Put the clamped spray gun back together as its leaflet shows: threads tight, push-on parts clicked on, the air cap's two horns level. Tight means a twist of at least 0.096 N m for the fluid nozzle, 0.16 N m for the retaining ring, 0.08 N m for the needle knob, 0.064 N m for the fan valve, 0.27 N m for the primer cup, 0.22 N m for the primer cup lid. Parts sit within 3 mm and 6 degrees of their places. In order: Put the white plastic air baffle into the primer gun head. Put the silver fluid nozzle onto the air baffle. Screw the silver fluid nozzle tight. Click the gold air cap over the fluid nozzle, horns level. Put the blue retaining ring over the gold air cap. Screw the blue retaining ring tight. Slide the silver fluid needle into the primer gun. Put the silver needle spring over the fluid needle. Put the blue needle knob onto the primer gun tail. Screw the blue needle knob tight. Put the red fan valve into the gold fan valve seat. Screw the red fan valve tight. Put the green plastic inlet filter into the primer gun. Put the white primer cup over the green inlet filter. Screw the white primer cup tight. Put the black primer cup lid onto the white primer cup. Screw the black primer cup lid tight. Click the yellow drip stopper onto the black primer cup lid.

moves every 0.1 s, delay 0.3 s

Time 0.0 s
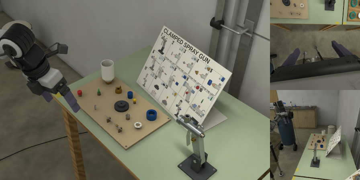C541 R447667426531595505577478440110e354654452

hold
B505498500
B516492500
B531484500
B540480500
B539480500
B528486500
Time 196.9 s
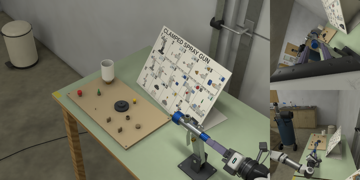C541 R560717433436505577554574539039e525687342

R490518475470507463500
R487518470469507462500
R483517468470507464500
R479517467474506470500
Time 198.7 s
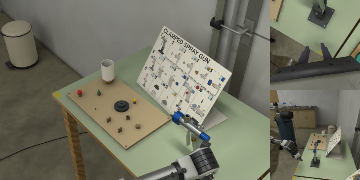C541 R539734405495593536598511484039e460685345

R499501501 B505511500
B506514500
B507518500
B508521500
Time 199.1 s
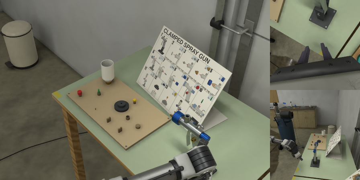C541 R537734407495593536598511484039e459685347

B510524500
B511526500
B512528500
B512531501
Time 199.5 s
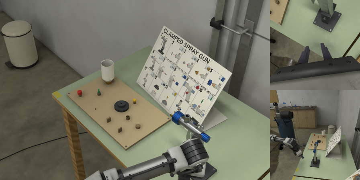C541 R533734414495593536598511484039e455686353

B513533501
B514536500
B516538500
B516540500
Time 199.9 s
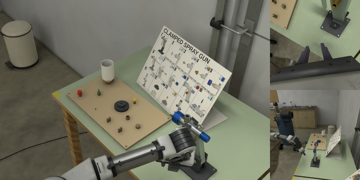C541 R526734424495593536598511484039e448686363

B517541500
B517543500
B518545500
B519546501
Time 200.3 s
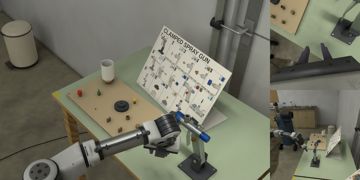C541 R517734438495593536598511484039e439686376

B520547500
B520548500
B520549500
B520549501
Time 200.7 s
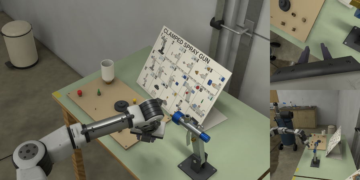C541 R506734454495593536598511484039e429686392

B520550501
B520550500
B520550500
B520550500
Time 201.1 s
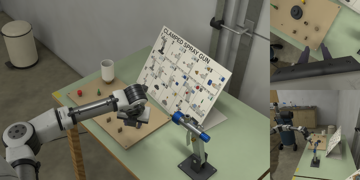C541 R494734472495593536598511484039e417686410

B520549500
B520549500
B520548501
B519547501
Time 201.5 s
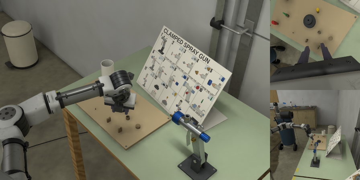C541 R482734490495593536598511484039e405686427

B519546500
B518545500
B518544500
B517542500
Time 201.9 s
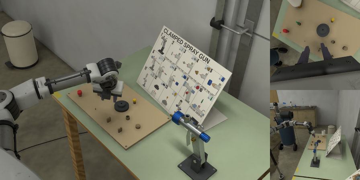C541 R470734507495593536598511484039e393686445

B516540500
B515538500
B515536501
B514533500
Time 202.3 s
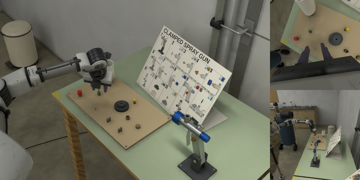C541 R460734523495593536598511484039e383686461

B513531500
B511529500
B510526501
B510523500
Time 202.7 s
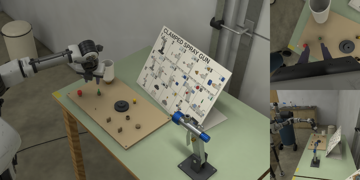C541 R452734536495593536598511484039e374686474

B509521500
B508518500
B506515500
B505512500
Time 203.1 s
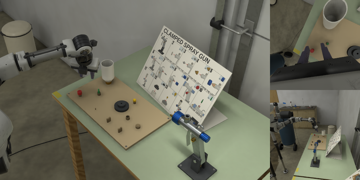C541 R445734545495593536598511484039e367686483

B503509500
B502506500
hold
hold
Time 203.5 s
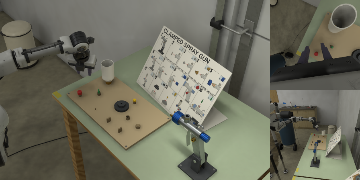C541 R442734550495593536598511484039e364686489

hold
R500501499501497497500
R500501498502493494500
R500503497502486489500
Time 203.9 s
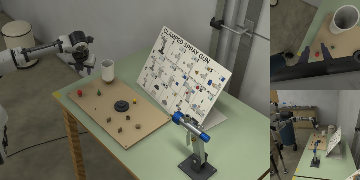C541 R441734551495593536598511484039e363686490

R500504495502478485500
R499506494500468480500
R499507492497461477500e490524495
R499508491493456477500e494522496
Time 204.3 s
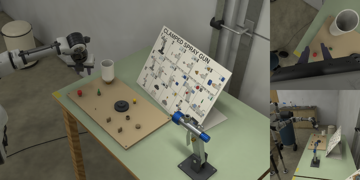C541 R441735550500592538600501498039e360688489

R498508491491453478500
R499507492489451481500
R498508492487450483500
R499507492486450486500e509515501
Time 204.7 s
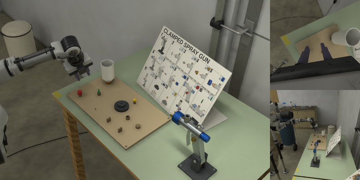C541 R441738546508593535582474550039e356697487

R498508492485450489500e511512502
R498507492485449492500e513509503
R498508492485449494500e513508503
R498508492486453497500e509496504
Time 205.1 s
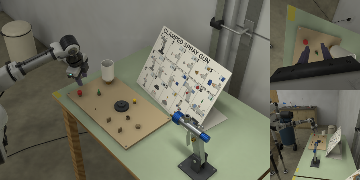C541 R440740543508597524525475594039e358705487

R498507494488459500500e507487505
R498506495490468502500e506484505
R499507496493477502500e505491503
R499508498496488501500e502497501
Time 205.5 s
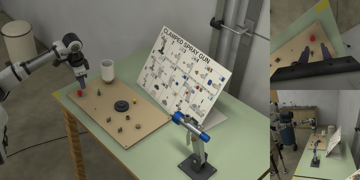C541 R439744540504600508459494591039e363707488

R500509499e503503501
R500506500499499500500
R500504500
hold
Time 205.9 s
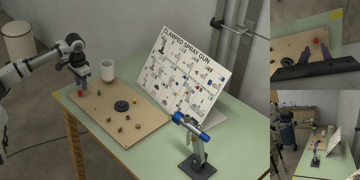C541 R439746539500600500435500576039e365703490

hold
hold
hold
hold
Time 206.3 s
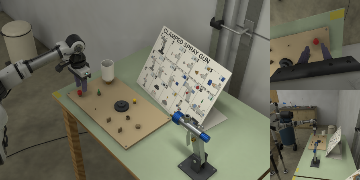C541 R439748539500600500435500576039e365704490

R497502499
R495505499501499500500
R492511499
R493515499500499500500
R495515499
R498511499
R499506500
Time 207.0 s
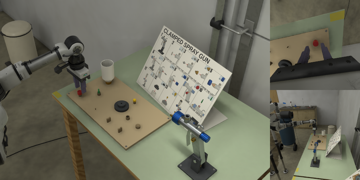C541 R437750539500600501434500575039e363706489

hold
hold
R500500500500500500461
hold
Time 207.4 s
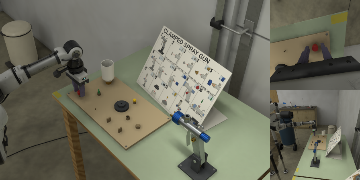C541 R436755538500600500434500575039e362709488

hold
hold
hold
hold
hold
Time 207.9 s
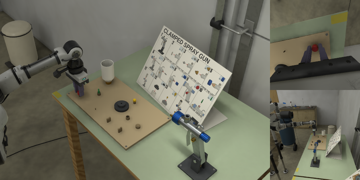C541 R436755538500600500434500575020e362709488

hold
R500493500
R501487499
R504483496501498500500
R508485490502496499500e497494500
R517486479505493496500e496499499
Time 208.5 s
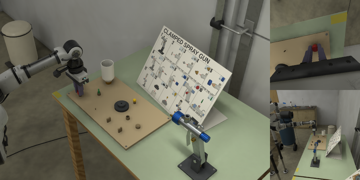C541 R436753538500600500434500575019e362708488

R525487468507490494500e494504497
R535488457508487491500e496511496
R541488451509484489500e501515497
R546488447509482486500e507518498
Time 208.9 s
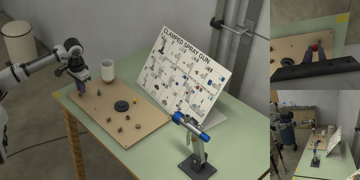C541 R440747533503600505429499570019e361706488

R548488446509482484500e513517500
R548488446509482482500
R548489446509482480500
R549489446508483478500
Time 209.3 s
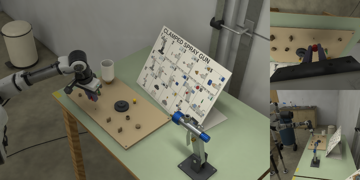C541 R457742513516597520415503553019e361712487

R550488446508484476500e538521501
R550488447508485474500e543519500
R551488447507486473500e550521497
R551487447506488471500e554522493
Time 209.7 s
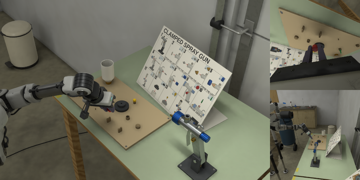C541 R476737491535586537408523533019e371720487

R551486447506489469500e557521489
R551486448507491468500e558519485
R552486448507493467500e559518481
R553486449506495466500e557516477
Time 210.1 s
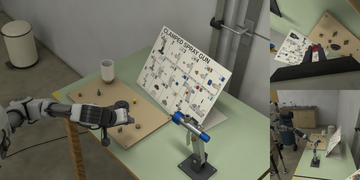C541 R496732470556564553418554519019e391728486

R552486450506496466500e555514474
R548487456506498469500
R542489463505500474500e536520468
R534492476503501481500e523518473
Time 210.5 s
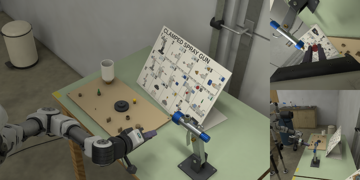C541 R516727449572531563449584517019e414735479

R528496486502500488500e517509482
R521498497502500494500
R515501503
R509501505
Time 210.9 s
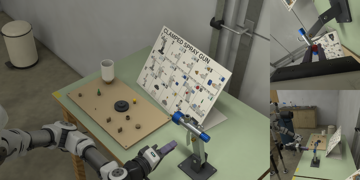C541 R531723435577503564478595521019e430742466

R505500503
hold
hold
hold
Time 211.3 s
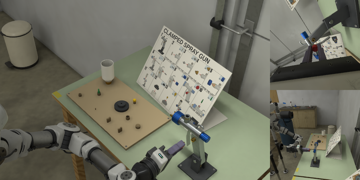C541 R537723436577500564481596522019e433742464

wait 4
R500500501
hold
hold
hold
R501500500
R502500500
R504500499
R505500499500501500500
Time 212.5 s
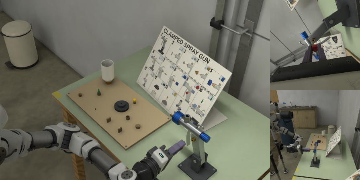C541 R537723436577500564481596522019e433741464

R506500500
R506500501
R506500500
R505500501500501500500
